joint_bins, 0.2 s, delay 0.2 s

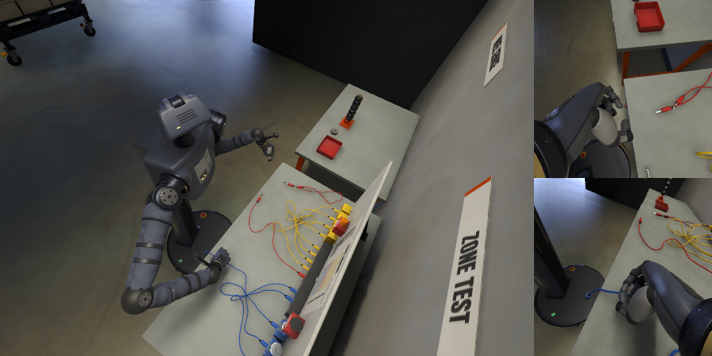R joints 55 77 -105 115 115 -33 -59, 256 -243 25, -33 11 -94, 31 95 1, 0, tips 18 37 107, 19 51 108, 7 44 66, -10 41 58, -21 40 53. L joints -14 13 28 138 16 -103 86, 364 374 138, 44 -42 -79, -9 -90 43, 14, tips 17 -27 107, 17 -67 108, 6 -44 74, -10 -40 66, -21 -39 59. Torso joints 814. Base. Camera 482 -579 1311, -8 57 -82, 95 29 11

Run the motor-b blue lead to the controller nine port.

136 137 134 138 127 114 140 0 128 128 128 128 128 128 128 129 128 128 128 128 128 128 128 128 128 128 128 128 128 128 36 128 128 128 128 128 128 128 128 128 128 128 128 128 128 128 128 128 128 128
